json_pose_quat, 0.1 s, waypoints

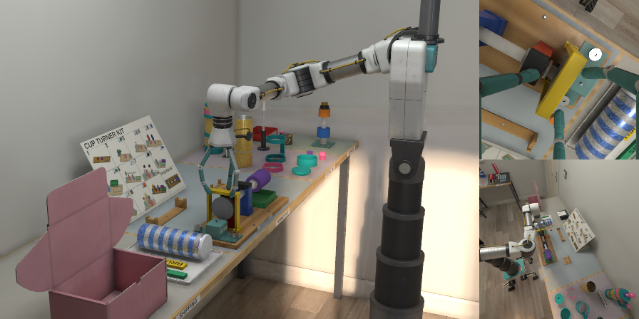R 537 88 147, -1 -1 -100, 9 100 -1, 66, tips 0 -37 200, 35 20 199, -36 21 200. Base. Camera -157 1979 869, 31 -90 -30, -95 -32 0
{"arm": {"position": [0.537, 0.088, 0.147], "rotation": [0.005, -0.043, -0.999, 0.003], "gripper": 0.066, "thumb": [0.000, -0.037, 0.200], "index": [0.035, 0.020, 0.199], "middle": [-0.036, 0.021, 0.200]}, "base": [0.000, 0.000, 0.000]}

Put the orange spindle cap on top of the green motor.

{"arm": {"position": [0.551, 0.093, 0.174], "rotation": [-0.001, 0.010, -1.000, 0.000], "gripper": 0.060, "thumb": [0.000, -0.037, 0.199], "index": [0.032, 0.018, 0.199], "middle": [-0.032, 0.019, 0.200]}}
